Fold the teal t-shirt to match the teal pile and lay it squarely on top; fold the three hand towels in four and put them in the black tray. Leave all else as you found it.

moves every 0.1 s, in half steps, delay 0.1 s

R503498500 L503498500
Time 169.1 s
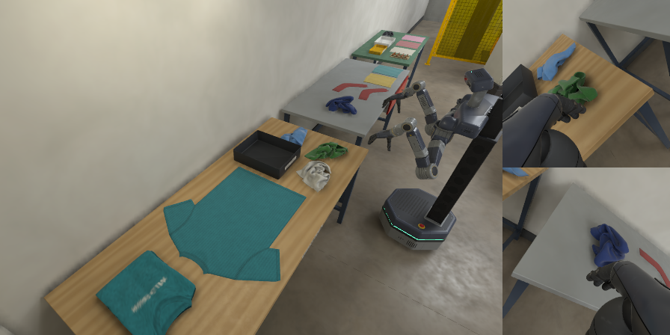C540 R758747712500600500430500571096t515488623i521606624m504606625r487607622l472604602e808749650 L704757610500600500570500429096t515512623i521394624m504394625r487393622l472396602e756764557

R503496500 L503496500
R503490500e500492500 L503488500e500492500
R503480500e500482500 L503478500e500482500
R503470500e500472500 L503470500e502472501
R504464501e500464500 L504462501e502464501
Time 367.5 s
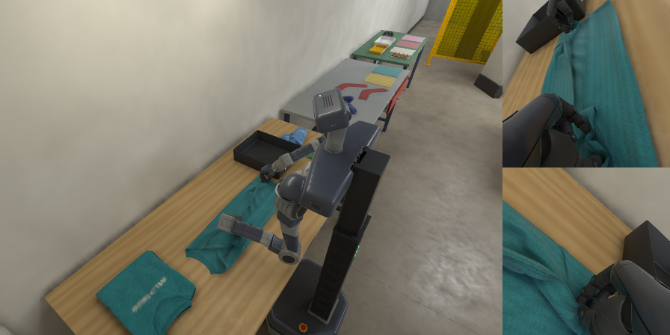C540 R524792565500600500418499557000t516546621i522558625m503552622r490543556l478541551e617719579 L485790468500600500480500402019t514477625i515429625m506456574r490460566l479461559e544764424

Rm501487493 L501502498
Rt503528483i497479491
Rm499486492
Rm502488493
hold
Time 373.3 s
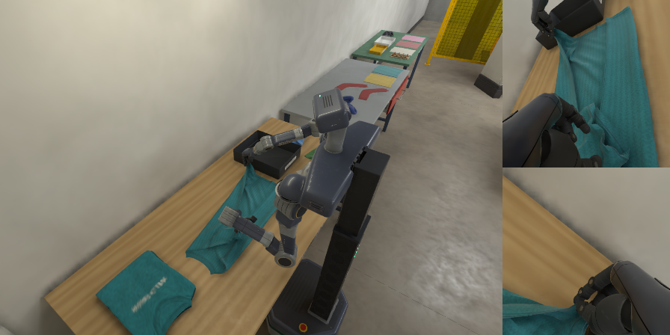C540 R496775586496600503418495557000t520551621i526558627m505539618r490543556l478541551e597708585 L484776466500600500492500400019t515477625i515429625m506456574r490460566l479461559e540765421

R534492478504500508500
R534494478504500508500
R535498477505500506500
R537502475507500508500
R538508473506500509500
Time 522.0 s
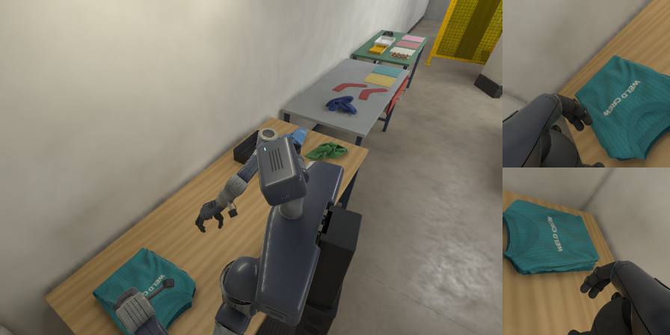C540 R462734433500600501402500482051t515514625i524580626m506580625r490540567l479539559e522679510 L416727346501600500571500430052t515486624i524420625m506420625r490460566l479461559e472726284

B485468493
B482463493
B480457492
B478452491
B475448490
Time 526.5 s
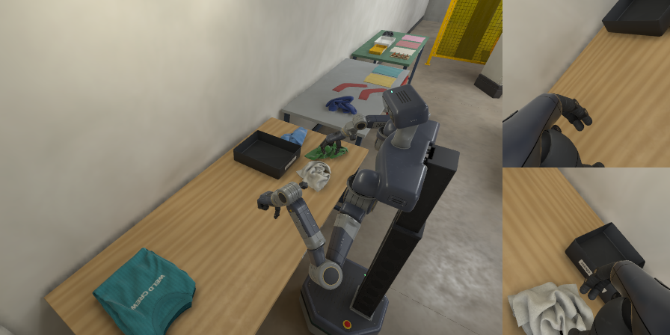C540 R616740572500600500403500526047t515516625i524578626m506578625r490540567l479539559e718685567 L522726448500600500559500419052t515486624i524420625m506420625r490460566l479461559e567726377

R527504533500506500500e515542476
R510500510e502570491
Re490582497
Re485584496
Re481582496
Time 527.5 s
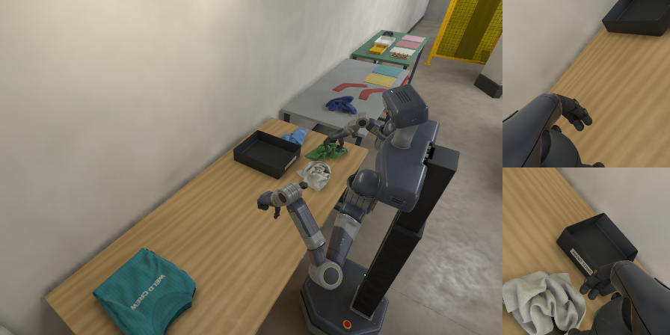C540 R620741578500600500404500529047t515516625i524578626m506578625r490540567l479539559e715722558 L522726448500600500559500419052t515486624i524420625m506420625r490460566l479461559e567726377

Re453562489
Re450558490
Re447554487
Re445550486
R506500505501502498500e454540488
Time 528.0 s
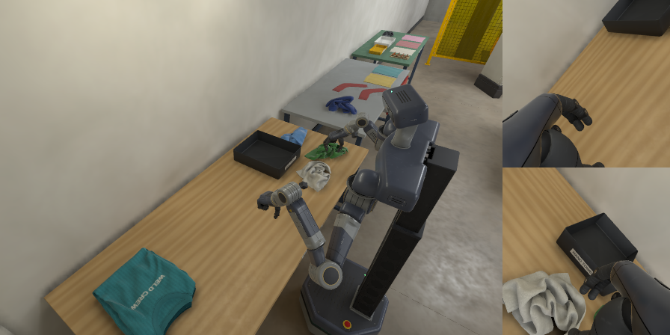C540 R620741578500600500404500529047t515516625i524578626m506578625r490540567l479539559e702739555 L522726448500600500559500419052t515486624i524420625m506420625r490460566l479461559e567726377

R520502523501506498500e481520488
R528504536500506500500
R520502523
hold
hold
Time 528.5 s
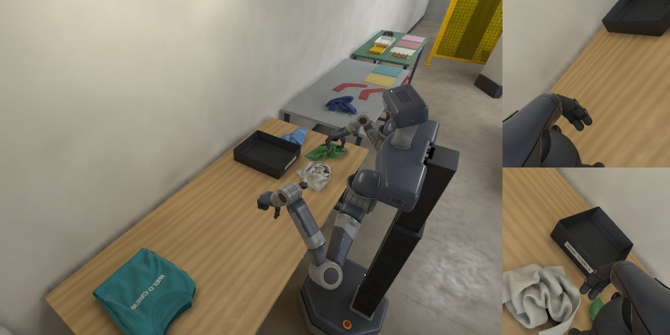C540 R624741583500600500405500532047t515516625i524578626m506578625r490540567l479539559e697745551 L522726448500600500559500419052t515486624i524420625m506420625r490460566l479461559e567726377

hold
hold
hold
R500500500
hold
hold
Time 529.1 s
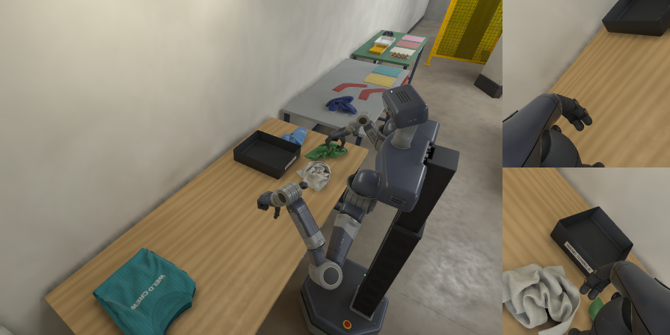C540 R624741583500600500405500532047t515516625i524578626m506578625r490540567l479539559e697745552 L522726448500600500559500419052t515486624i524420625m506420625r490460566l479461559e567726377

R501498498
B500495500
B502484500
B503469499
B504457499
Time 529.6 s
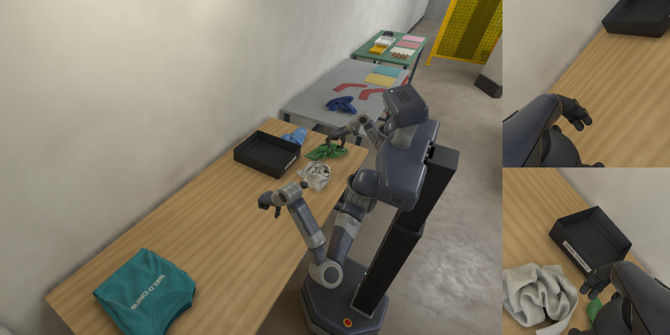C540 R625741586500600501405500532047t515516625i524578626m506578625r490540567l479539559e698745555 L524727450501600501559500419052t515486624i524420625m506420625r490460566l479461559e568726380

B505448499
B506443499
B505443498
B505447499
B504454499
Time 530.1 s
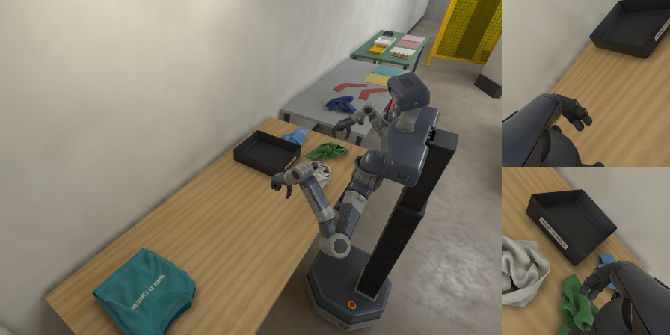C540 R641742614500600500406500533047t515516625i524578626m506578625r490540567l479539559e712745579 L539726479500600500558500419052t515486624i524420625m506419625r490460566l479461559e581726405

B503465499
B502478499
hold
hold
hold
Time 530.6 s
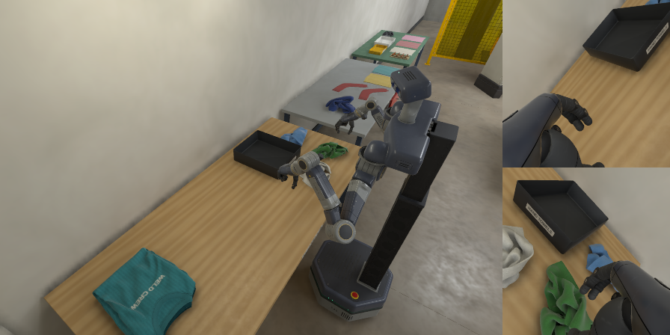C540 R648742626500600500406500533047t515516625i524578626m506578625r490540567l479539559e720744594 L546726491500600500558500419052t515486624i524420625m506419625r490460566l479461559e589726420

hold
hold
hold
hold
hold
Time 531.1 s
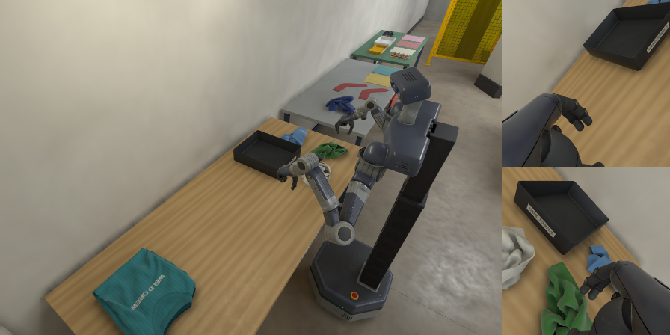C540 R648741626500600500406500533047t515516625i524578626m506578625r490540567l479539559e720745593 L545726491500600500558500419052t515486624i524420625m506419625r490460566l479461559e589726419

hold
R499502492500498500500 L512504521m500501500
R498506489500494500500t500501500i500499500m500499500 L525510547t500499500
R498510486500492500500 L530514560i500501500
R496510482500492500500 L533518565500502500500i500500501
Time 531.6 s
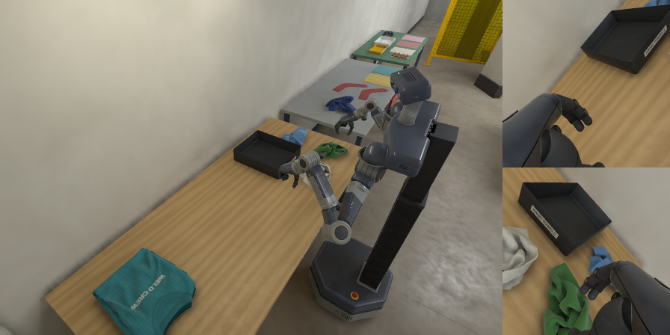C540 R647742624500600500405500531047t515516625i524578626m506578625r490540567l479539559e720745593 L547728495500600500558500419051t515486624i524420625m506420625r490460566l479461559e587727421

R496512479500492500500 L534520568t500495500i500502500m500502500e470502530
R494514478500492500500t500501500i500499500 L533522573t500498500e465500533
R491516476500490500500m500499500 L535524577t500494499i500503499m500503499
R492516474500490500500 L537528581502502501500t500499500i500502500m500502500
R492518471500490500500 L537532583t500497500i500502500
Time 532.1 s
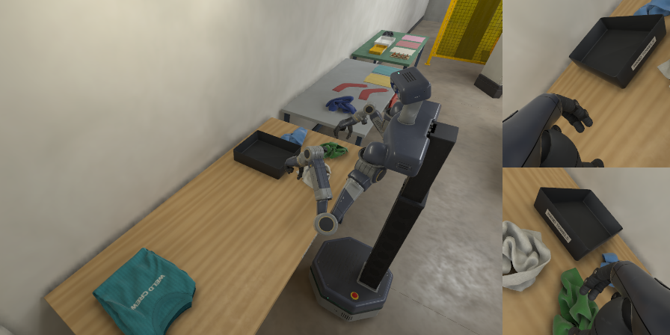C540 R645746618500600500402500522044t515517625i524576626m506577625r490540567l479539559e718748589 L557734518500600500557500418043t515481624i524423625m506423625r490460566l479461559e578727431

R492520471500490500500t500501500i500499500 L536534585t500501500i500499500m500499500
R490522470500490500500m500499500 L534534584t500501500i500501500m500501500e465502566
R490524467499490502500 L533536585500502500500t500501500i500499500m500500501
R490524467500490500500t500501500 L532538584t500495500i500502500m500502500
R488526466500490500500i500499500 L533540583502502501500t500499500i500503500m500502500
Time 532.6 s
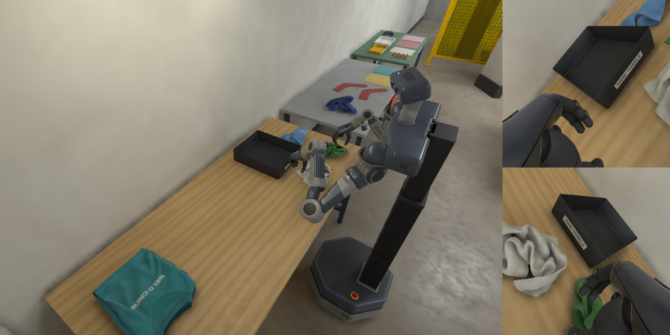C540 R642752611500600500401500514042t515518625i524575626m506575625r490540567l479539559e715753580 L566743539500600500556499417043t515481624i524424625m506424625r490460566l479461559e568729450

R488526466500490500500m500499500e455530443 L530542580t500495499m500504499
R488526466500492500500m501500500e407542414 L526544578502504501500t500501500i500502500m500502500
R485526466500492500500t500501500m500499500e368538390 L523544573t500497500
R487526465500492500500i500499500e355516383 L521542568t500501500i500501500m500501500
R486528462500492500500t500501500e375492390 L519544567502502501500t500498500i500501500m500502500
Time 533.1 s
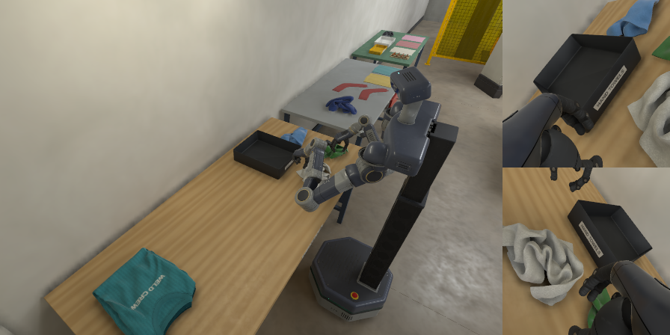C540 R638759602500600500400500505041t515519625i523574626m507575625r490540567l479539559e694762560 L574756562500600500554500416036t515478624i524427625m506427625r490460566l479461559e566732469

R486528462500492500500t500501500m500499500e414480408 L518546566502504501500t500501500
R488530463501492498500e458478426 L517544563t500498500
R490528467501492498500i500499500e485480441 L517542560503502500500t500501500
R490526470500494500500e495482451 L513540555t500498500m500501500
R491524473500496500500e494482455 L509536547500502500500t500494499i500503500m500503499r500499498l500500499
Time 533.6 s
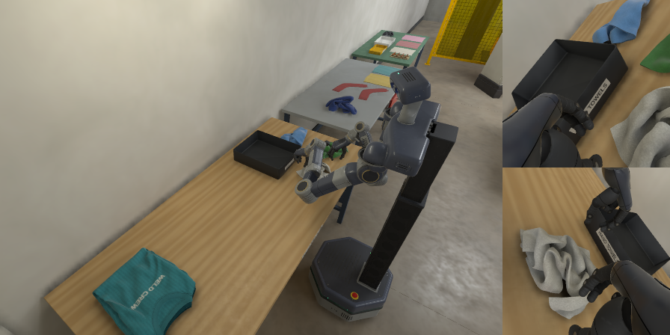C540 R633768592500600500400500497038t515520625i523573626m506573625r490540567l479539559e673758535 L579769582500600500552500415034t515477624i524428625m506429625r490460566l479461559e568734484

R493516480500496500500e495486471 L507524530t501489498i500505499m500505498r500500497l501500497
L502508511t500503500i500501500m500499500r500500501l500500501
R501500498 Lt499506501m500497501
Li500498501l500500502
Rt500502500m500499500
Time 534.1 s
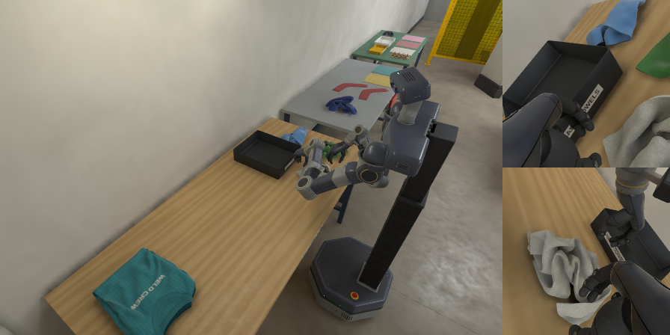C540 R632771589500600500400500495038t515520625i523573626m506573625r490540567l479539559e672755528 L580774588500600500551500414031t515476624i524430625m506429625r490460566l478461560e570734490

R493508502500492500500 L503508502502500501500
R482520507500480500500i500499500m500499500 L505520506
R481530508500474500500m500499500 L507528508502500501500
R485532506500474500500t499501500i500498500m500499500e537520548 L505530506
R489534504500474500500m500499500 L505530504503500500500
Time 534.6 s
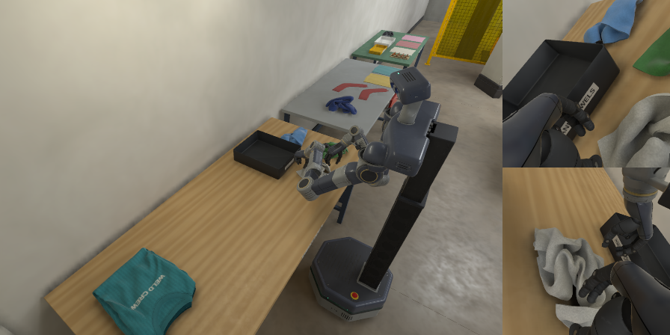C540 R629776590500600500402500480035t516521625i523572626m506572625r490540567l479539559e675758534 L581779589499600501551501414033t515477624i524429626m506429625r490460566l479461560e571735491

R493534502500476500500 L504532501e506508495
R497538500499486502500 L500534500502500501500e505508496
R500542497 L500536500e508510496
R501544496 L501540498e511512496
R501544498 L501540498e511512496
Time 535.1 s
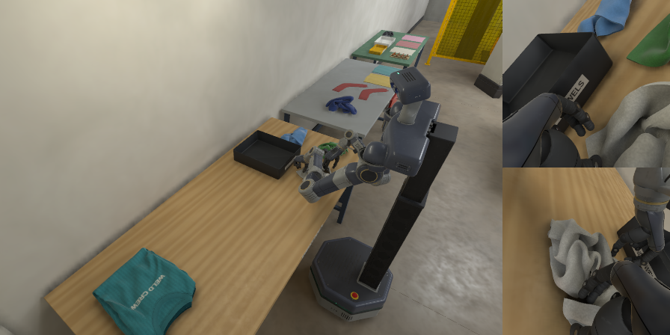C540 R627787591500600499406500467034t515522625i523571626m506571625r490540567l479539559e679760538 L581789590499600502551502414033t515477624i524429626m506429625r490460566l479461560e574738490

R503532500 L501528498e507508498
L501510498
hold
L501506498
hold
Lt501500501
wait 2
R500500500 Lm501500501
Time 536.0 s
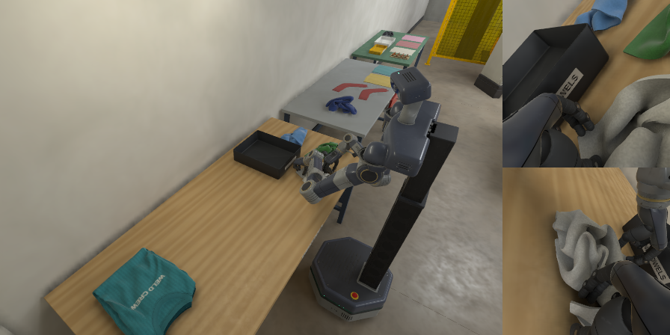C540 R627793591500600499406500467034t515522625i523571626m506571625r490540567l479539559e678758535 L581793590499600502551502414033t515477625i523429626m506429625r490460566l479461560e575740490

Lt501501500i501499500
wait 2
R502498501t500502500i500499500 L502506497t501499500i500501500m500501500
Rt501507498i500496499m500498499r500500499l500500499 L504506495t501496499i499502499m499503499
R501498498t500503500i500498500m500497500l500499500 L505506494t501487498i499506499m499507498r500500498l500500498
R501498498t500506499i500498500m500498500l500499500 Lt502479494i499510497m499510496r500500497
Rt501514496i499493498m500494498r500501498l500500498 L504506495t503470489i498515496m499514495r500500497l501500497
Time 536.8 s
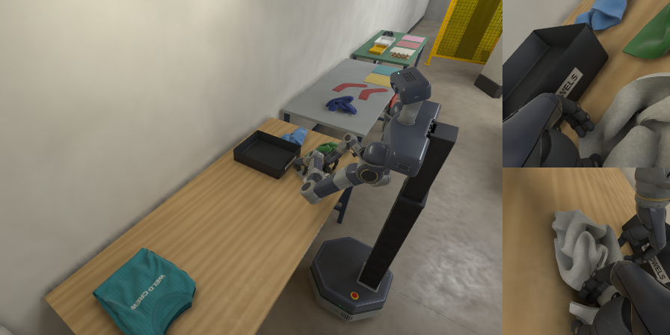C540 R627793591500600499406500467027t515527624i523568625m506570625r490540566l479539559e678759535 L581793589499600502551502414026t515473624i524432625m506433625r490460566l479461559e575740489

Rt500499500i500499500m500498500r500500501l500501500 L502504494t503475489i498514496m500512495r500500497
Rt500504499i500497499m500497499r500500499l500501500 Lt502486495i499509498m500508498r500500497l501499497
Rt501514496i499493498m500493498r500500498l500501499 L504500495t502488495r500500497
Rt503529487i498485495m499486494r500500497l501500497 L505502494t501489496i499509498r500500497l500500498
Rt504528486i498485495m499486494r500500497l501501498 L505502494t501492497i499508498m500506498r500500497l500500498
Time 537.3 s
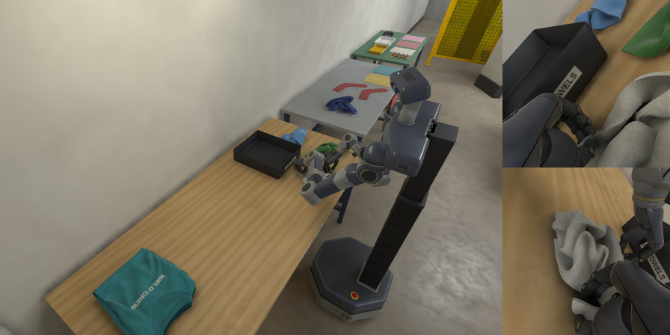C540 R627793591500600499406500467010t516537622i523562624m506563623r490540564l478540558e678759535 L582793589499600502551502414001t516456620i523440623m506442622r490460561l479460555e576741488

Rt503520490m499490496r500500497l501501498 L505502494t500493498i499507498m500506499l500500498
Rt503520490i499487496m500490497r500500497l500500498 L505502494t501490497i499509498m500507498r500499498l500499498
Rt503523488i499485495m500489496r500500497l500500498 L506502492t502479490i498515495m499513495
Rt503524487i498484494m500488495r500501497l500500498 L507504490t503474485i498518493m499515492r499499499l500499499
Rt503526486i497483493m499487494l500501498 Lt503473485i498518493m499516492r499499499l500499499
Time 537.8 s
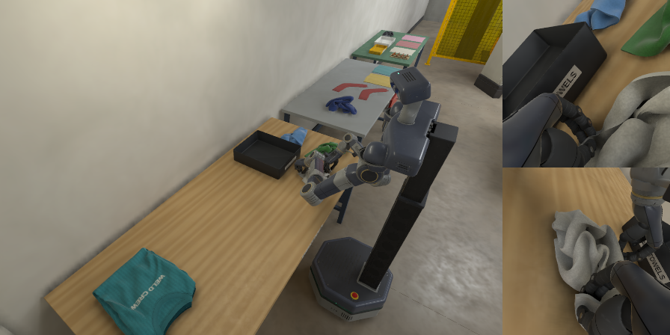C540 R627793591500600499406500467000t517545620i523558624m506557622r490540560l479540555e678759535 L582793588499600502551503414000t516457621i523440625m506442624r490460558l479459552e576741487

Rm499486493r500501498l500501498 Li497518493
Rt503526485i497482493l500501498 Lt503472484m497516492r500498499
Rt503526485m501487494r499501499 Lt503471484i496519492
Rr499501499 Lm498517492
Rt502527484i495482492m500487493 Lt504471484
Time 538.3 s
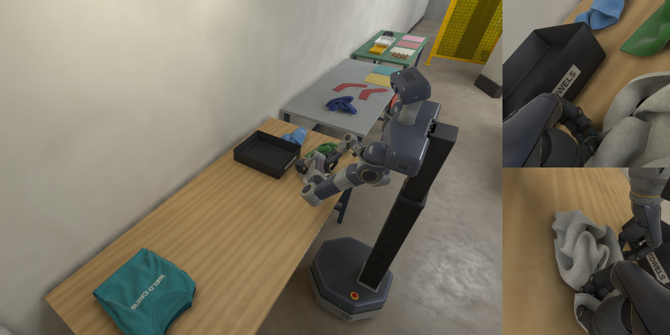C540 R627793591500600499406500467000t518546620i525557624m505555622r490542557l478542551e678759535 L583793587499600502551503414000t516456621i524443625m503445623r490457556l478458551e576741487

Rt502528484i495481492m498486493r500501499
Lt505470483i493515493m503516491
hold
Rt500530484i491483493m496485492
Rt500530483m496484492 Li494517493m499517491
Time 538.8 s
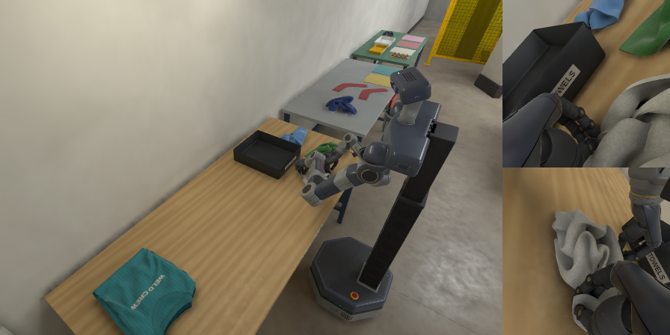C540 R627793591500600499406500467000t521545621i530554624m509555624r490543556l478542551e678759535 L583793587499600502551502414000t516455621i525445624m506445624r490457556l478458551e576741487

R501498498i492482492 L500502497
R504484501i496479491 L500490497i497519492
R510470503i498479490m501485492 L498474496i500520491
R515464504t505530482 L498462499
R515462504 L501460498
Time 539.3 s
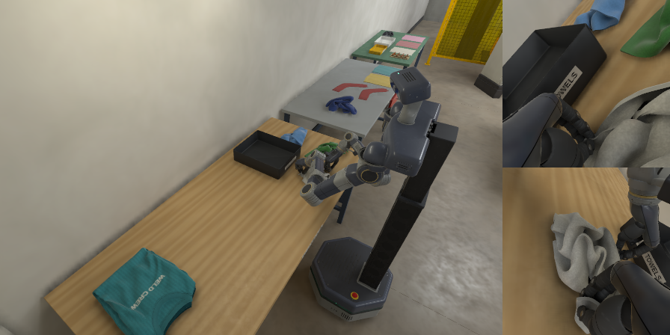C540 R628790591500600500406500467000t516546622i522557626m504554623r490543556l478542551e679759537 L583792587499600502551502414000t514455621i518444625m504446624r490457556l478458551e575741487

R515462504m498484491 L504460498t505470483e486484505
R513464502t502531482 L501462498m500517490
R509476502 L501476498
hold
hold
